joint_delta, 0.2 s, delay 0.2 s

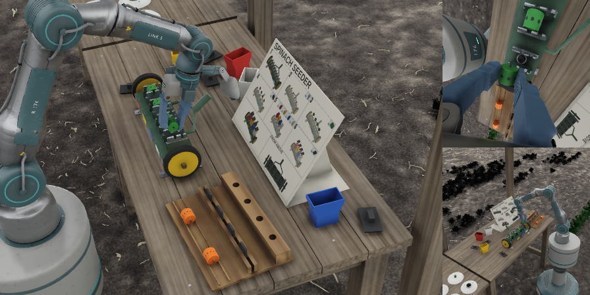R joints 11 21 102 3 73 99, 480 -75 153, -26 10 -96, 89 -35 -28, 30. Torso joints 115. Base. Camera -283 -1196 1196, 48 59 -64, 75 -66 -5

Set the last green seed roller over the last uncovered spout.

R484530480512507518495 B500500500
